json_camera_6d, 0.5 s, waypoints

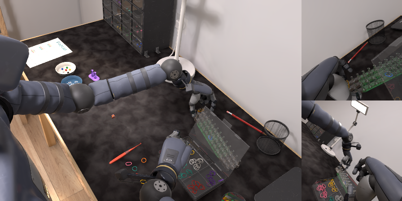R 74 149 895, 26 18 95, 24 -96 12, 18, tips 17 24 107, 17 70 108, 7 43 75, -10 40 66, -21 39 59. L 193 39 1121, 12 83 54, -94 28 -22, 38, tips 15 -10 124, 16 -84 125, 6 -44 75, -10 -40 66, -21 -39 59. Camera 850, 5 -72 -69
{"right": {"position": [0.074, 0.149, 0.895], "rotation": [-0.934, -0.199, 0.298, 0.242, -0.963, 0.116], "gripper": 0.018, "thumb": [0.017, 0.024, 0.107], "index": [0.017, 0.070, 0.108], "middle": [0.007, 0.043, 0.075], "ring": [-0.010, 0.040, 0.066], "little": [-0.021, 0.039, 0.059]}, "left": {"position": [0.193, 0.039, 1.121], "rotation": [0.335, 0.480, -0.811, -0.935, 0.276, -0.223], "gripper": 0.038, "thumb": [0.015, -0.010, 0.124], "index": [0.016, -0.084, 0.125], "middle": [0.006, -0.044, 0.075], "ring": [-0.010, -0.040, 0.066], "little": [-0.021, -0.039, 0.059]}}

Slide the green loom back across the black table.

{"right": {"position": [0.073, 0.148, 0.895], "rotation": [-0.933, -0.199, 0.298, 0.242, -0.963, 0.116], "gripper": 0.017, "thumb": [0.017, 0.024, 0.107], "index": [0.017, 0.070, 0.108], "middle": [0.007, 0.043, 0.074], "ring": [-0.010, 0.040, 0.066], "little": [-0.021, 0.039, 0.058]}, "left": {"position": [0.083, -0.029, 1.094], "rotation": [0.364, 0.671, -0.645, -0.873, 0.487, 0.013], "gripper": 0.039, "thumb": [0.015, -0.010, 0.124], "index": [0.016, -0.083, 0.125], "middle": [0.006, -0.044, 0.075], "ring": [-0.010, -0.040, 0.067], "little": [-0.021, -0.039, 0.059]}}
